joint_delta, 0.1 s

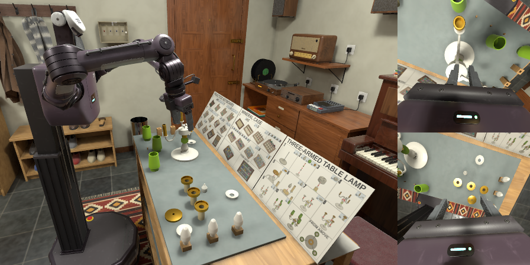R joints 144 55 -132 89 -82 29 87, 529 -363 370, 18 11 -98, 53 -85 0, 80. L joints 114 9 -117 81 -71 27 14, 531 24 229, 1 0 -100, -54 84 0, 23. Torso joints 758. Base. Camera 450 -1202 714, 15 90 -41, 99 -16 1

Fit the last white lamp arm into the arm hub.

R499499500500501500501500 L510580504590497470579508 B500500500
